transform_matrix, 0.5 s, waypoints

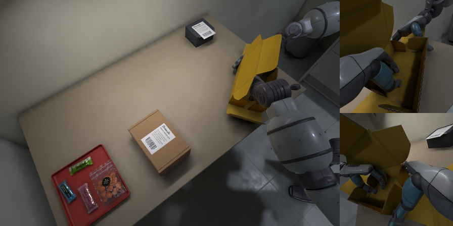R 688 -199 32, -5 87 -49, 100 6 0, 119, tips 10 -34 140, 31 164 132, 6 151 149. L 698 -78 23, -13 -12 -98, -61 79 -2, 25, tips 22 -36 152, 30 -81 153, 6 -82 152. Base. Camera 867 478 776, 18 -42 -89, -95 -31 -4
right matrix: -0.025 0.998 -0.053 0.688 0.493 0.058 0.868 -0.199 0.870 -0.004 -0.494 0.032; gripper: 0.119; thumb: 0.010 -0.034 0.140; index: 0.031 0.164 0.132; middle: 0.006 0.151 0.149
left matrix: -0.781 -0.611 -0.128 0.698 -0.599 0.791 -0.122 -0.078 0.176 -0.018 -0.984 0.023; gripper: 0.025; thumb: 0.022 -0.036 0.152; index: 0.030 -0.081 0.153; middle: 0.006 -0.082 0.152
base: 0.000 0.000 0.000

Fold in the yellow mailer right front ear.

right matrix: -0.020 0.998 -0.066 0.689 0.492 0.067 0.868 -0.199 0.870 -0.015 -0.493 0.029; thumb: 0.016 -0.043 0.131; index: 0.029 0.165 0.127; middle: 0.006 0.157 0.141
left matrix: -0.774 -0.617 -0.142 0.695 -0.606 0.787 -0.114 -0.076 0.182 -0.002 -0.983 0.008; gripper: 0.023; thumb: 0.021 -0.037 0.152; middle: 0.006 -0.082 0.154
